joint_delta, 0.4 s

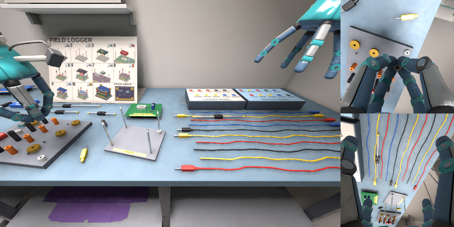R joints 80 72 -74 98 -73 80 75, 467 -302 207, -4 18 -98, -83 54 13, 126, tips 0 -73 123, 72 0 123, 0 72 123, -72 0 123. L joints 81 76 -88 126 -92 72 -54, 363 288 130, 0 0 -100, -52 -86 0, 6, tips 0 10 123, 9 0 122, 0 -10 123, -11 0 123. Torso joints 506. Base. Head 0 34. Camera 164 0 268, 83 0 -56, 0 -100 0

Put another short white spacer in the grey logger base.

R500500500500500499500500i500500500r500500500 L549339506488502525660494t500490495i488500493m500514492r513500493 B500500500
